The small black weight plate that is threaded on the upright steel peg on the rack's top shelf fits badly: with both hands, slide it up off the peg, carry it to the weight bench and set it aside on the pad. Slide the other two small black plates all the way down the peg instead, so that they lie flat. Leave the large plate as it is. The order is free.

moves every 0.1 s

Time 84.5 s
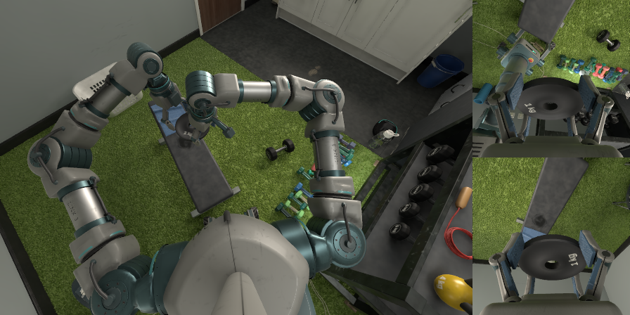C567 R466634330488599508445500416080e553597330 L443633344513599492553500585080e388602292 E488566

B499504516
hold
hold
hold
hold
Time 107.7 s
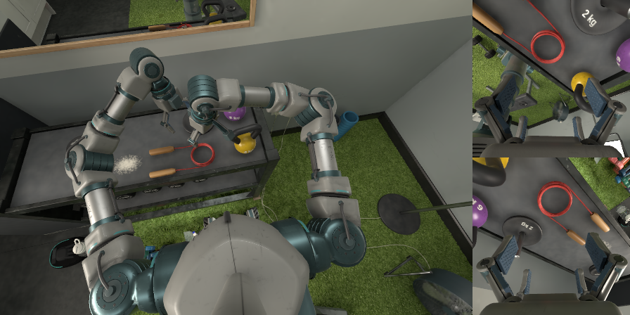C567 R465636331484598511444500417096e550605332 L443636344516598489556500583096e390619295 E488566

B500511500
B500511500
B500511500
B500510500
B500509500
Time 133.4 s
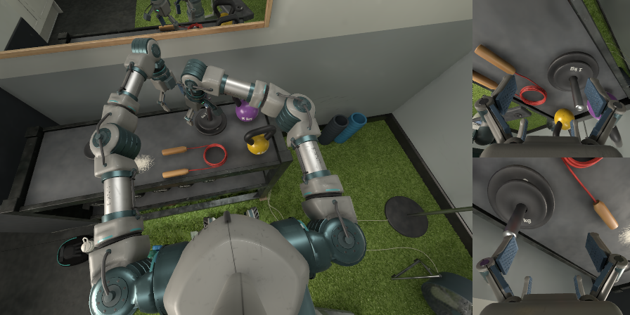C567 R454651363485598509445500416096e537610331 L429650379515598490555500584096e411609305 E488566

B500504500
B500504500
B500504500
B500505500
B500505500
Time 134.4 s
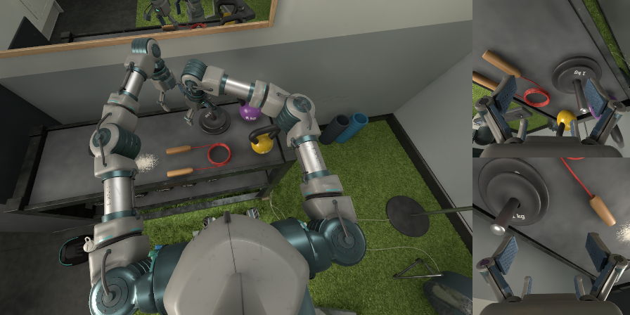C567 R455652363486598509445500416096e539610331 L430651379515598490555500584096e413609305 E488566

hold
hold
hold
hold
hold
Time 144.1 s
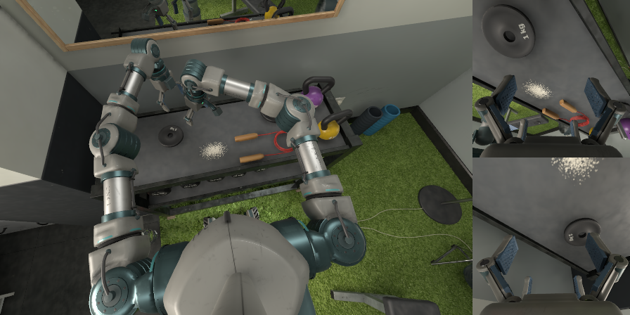C567 R454651363485598509445500416096e537610331 L428650379515598490555500584096e411609305 E488566

R486509492 L486510491
R472518488 L473519486
R461526484 L463527482
R455531480 L456532481
R457533481 L457535481
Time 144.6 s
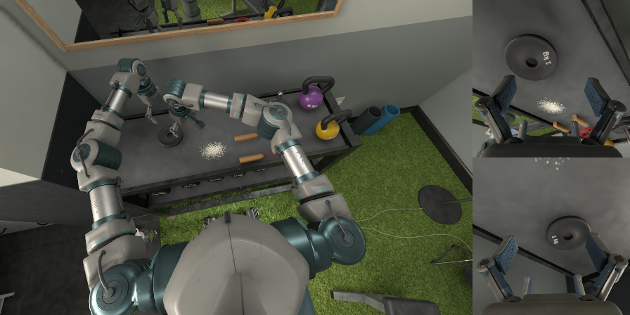C567 R438663356485599509445500416096e522615328 L413662372515598491555500584096e394618297 E488566

R467535484 L467536484
R478535489 L479535489e490516492
R491528494 L492527494
R500518498 L500518498
R503508500 L502507499
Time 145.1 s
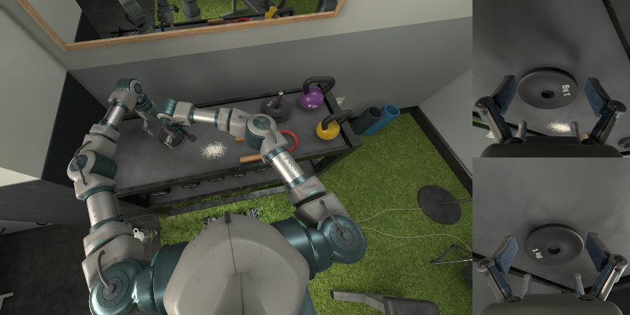C567 R428679352486599509445500416096e513623323 L403679368515598490555500584096e388626293 E488566

L502501498
hold
L501498498
hold
hold
R501498498 L500498499
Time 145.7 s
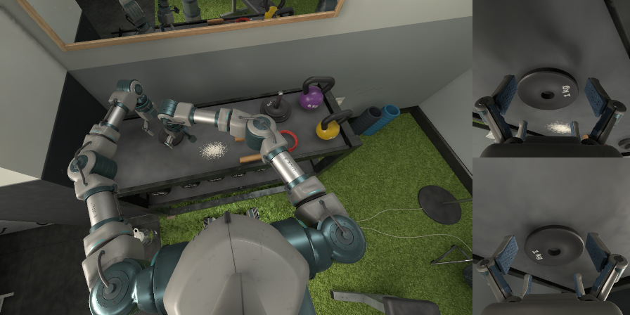C567 R428680352485598509445500416096e513624323 L402680368515598490555500584096e388626292 E488566

R500498498 L500497500
hold
hold
L501498498
hold
R501501498500500500482 L501501498500500500482
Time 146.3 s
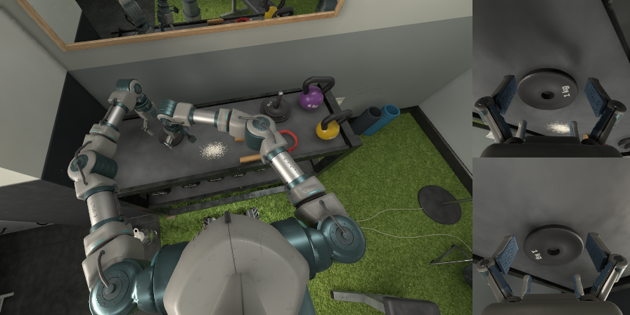C567 R427680351485598509445500416096e512624323 L402680368515598490555500584096e388626293 E488566

R501506498 L500505497
R501511498 L499509497500500501500
R500514499 L499512496
R500514499 L500511496
R501510499 L501507497
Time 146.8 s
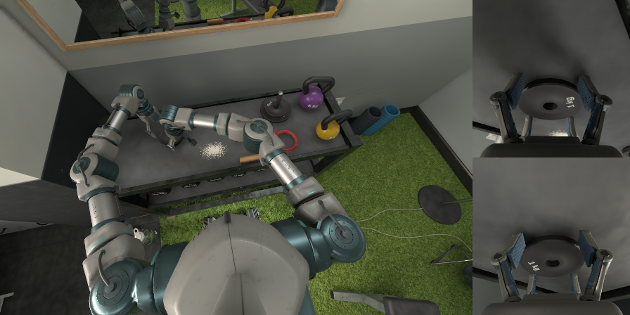C567 R427687351486599509445500416078e512627322 L401686367514599490555500584078e388629292 E488566

R499504500 L503503497
R497500502 L506500496
R495500503 L508500495
R494500504 L508500495
R494500504 L509500494
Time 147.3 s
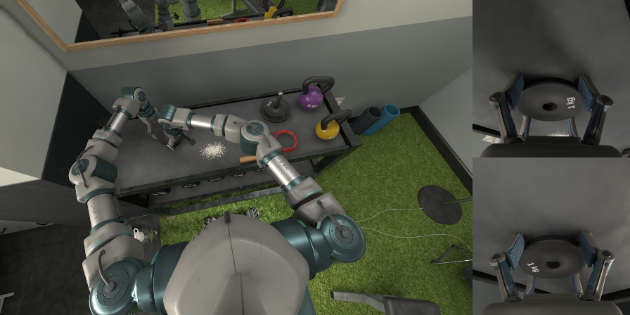C567 R425688352487599508446500416080e508627321 L402687366513599492553500585079e386630291 E488566

hold
R495500504502501501500
hold
hold
R495497504 L509497495
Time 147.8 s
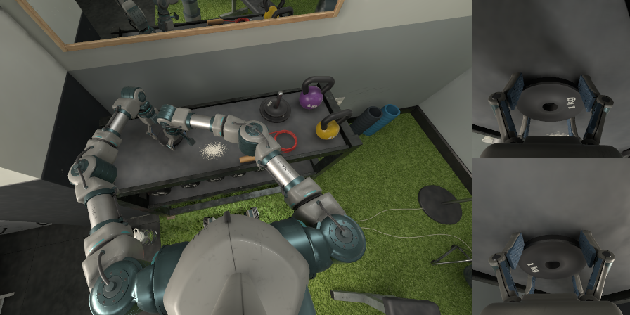C567 R425688352487599508446500416080e507627320 L402687366513599492553500585079e385630291 E488566

R496492504 L510492496
R501481506 L515481498
R509467509 L523469500499502498500
R518457511 L532459503
R525452514 L538454506e522478517
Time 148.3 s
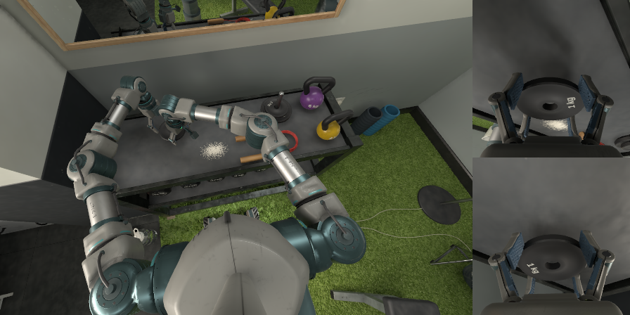C567 R432676355488599509445501416080e514622323 L409674369513599492553500585080e389625292 E488566

R527450516 L541453508
R527450516 L541453508
R526452515 L539455507
R523456513 L536458506
R516465510 L529467503
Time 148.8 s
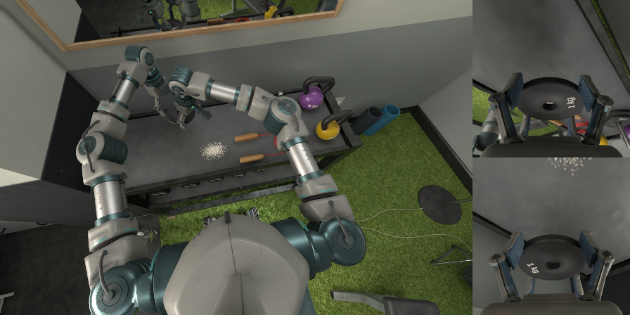C567 R446654361488599509445500416080e527611329 L423652375513599492553500585080e401613300 E488566

R509475507 L522478500
R502485504 L515488497
hold
R496494502 L509496494
hold
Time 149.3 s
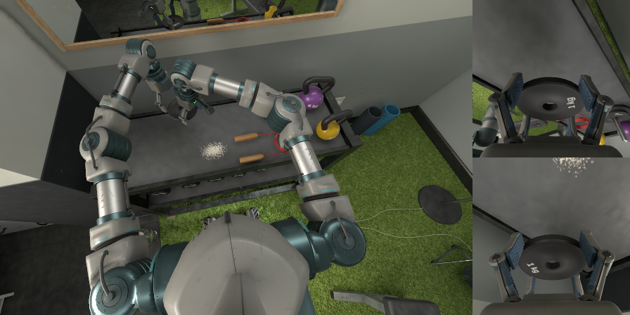C567 R449651362488599508445500416080e530608329 L425649376513599492553500585080e405610302 E488566

hold
B500494500
B500482500
B500467501
B500455501
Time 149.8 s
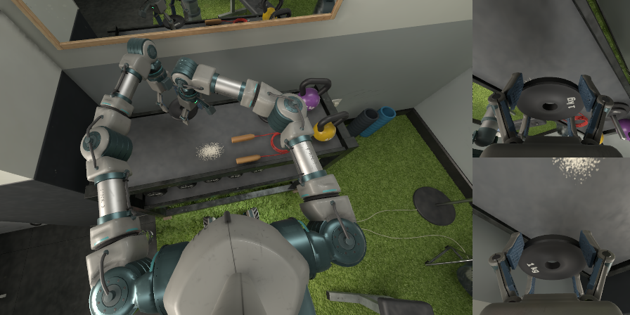C567 R452651363489599509445501416080e534608330 L429650377514599492553500585080e409610303 E488566

B500446500
B500440500
B500438501
B500439501
B500443500
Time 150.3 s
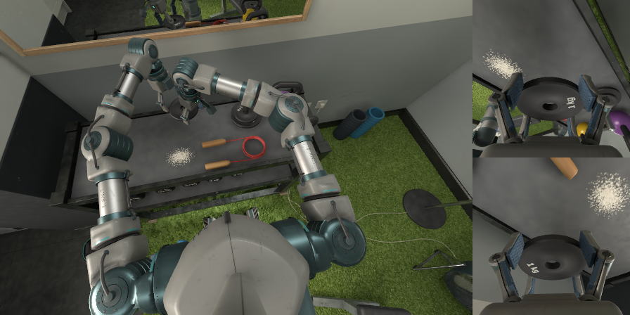C567 R449651362487599508445500416080e527608329 L426649376512599492553501585080e402610301 E488566

B499450500
B499459500
B500469500
B500481500
hold
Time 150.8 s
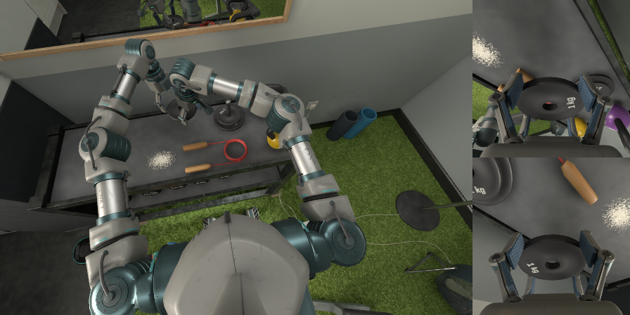C567 R446651361487599508445500416080e525608328 L423649375512599491553501585080e400610301 E488566

hold
hold
hold
hold
hold
